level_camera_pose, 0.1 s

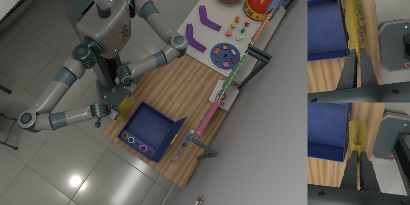R -213 1289 346, 19 95 23, -84 3 55, 6. L -142 1288 454, -1 100 -8, -84 4 55, 7. Base. Camera 1586, 1 95 30, 100 -1 0
R447822337519595523416503555006 L464822363499600492416504555007 B500500500

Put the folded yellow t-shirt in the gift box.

R449827335522595521417507555004 L467827362502599490417507555007
